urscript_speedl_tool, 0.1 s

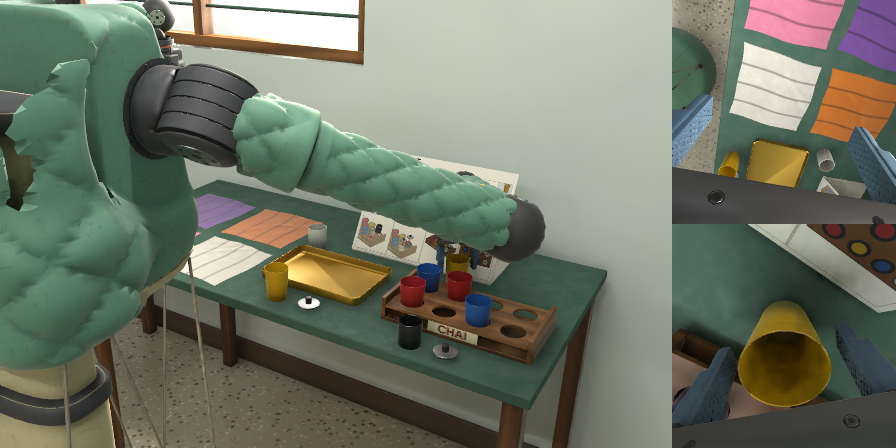R 314 782 1588, 0 100 0, 97 0 23, 80. L -452 402 1823, 0 100 0, 51 0 86, 110. Base. Camera 1626, 0 39 92, 100 -1 0

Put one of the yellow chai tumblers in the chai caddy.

speedl(in_tool([0.000, 0.000, 0.000, 0.00, 0.00, 0.00]), a=5) # right
rq_move(81) # right
speedl(in_tool([0.000, 0.000, 0.000, 0.00, 0.00, 0.00]), a=5) # left
rq_move(0) # left
set_base([0.000, 0.000, 0.00])
